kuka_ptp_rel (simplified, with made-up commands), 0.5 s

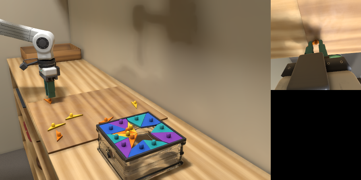R joints -96 82 112 113 -73 -74 -24, 609 230 48, 0 0 -100, 7 -100 0, 22. Torso joints 441. Base. Camera 422 -757 440, 49 79 -37, 85 -52 2

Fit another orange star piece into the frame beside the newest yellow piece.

PTP_REL {A1 0.08, A2 -1.34, A3 1.18, A4 -1.16, A5 1.48, A6 0.80, A7 0.34}
GRIP(0.5)
